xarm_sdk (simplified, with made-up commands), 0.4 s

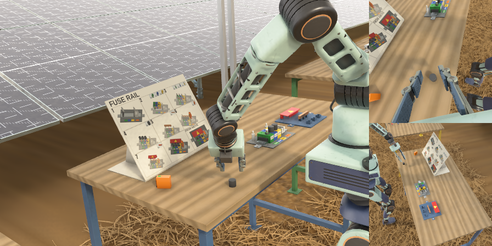R 363 129 926, 34 -56 -75, -86 -51 0, 46. Base. Camera -370 1098 1491, 65 -69 -32, -74 -66 -8
arm.set_servo_cartesian([363.1, 128.5, 925.8, -179.8, -41.0, -59.2])
arm.set_gripper_position(285)
base.move(0.0, 0.0, 0.0)

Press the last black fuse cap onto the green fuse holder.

arm.set_servo_cartesian([364.0, 127.4, 900.7, -179.8, -40.9, -59.1])
